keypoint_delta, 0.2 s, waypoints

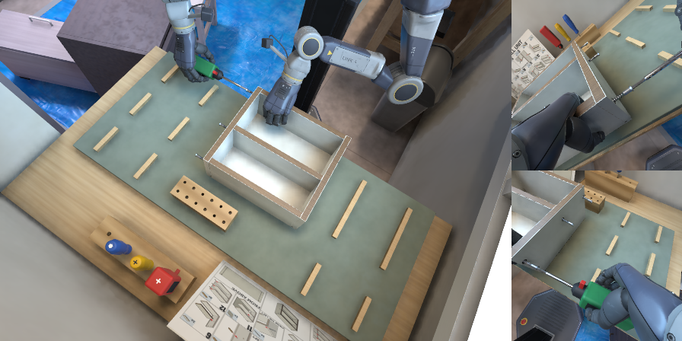R -93 730 598, 50 85 18, -42 42 -81, 36, tips 15 20 124, 20 71 125, 3 71 125, -12 70 122, -29 69 109. L 104 775 478, 3 100 4, 53 -5 85, 10, tips 13 -32 124, 16 -57 125, 3 -58 125, -14 -57 122, -30 -55 109. Base. Camera 840, 7 93 35, 100 -7 0

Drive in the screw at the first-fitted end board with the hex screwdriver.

R503498498493507489506495512t500529491i500484496m500493498r501494498l501498500 L500501499496501493507500510t499468486i504520491m501506497r501505498l503505498 B500500500
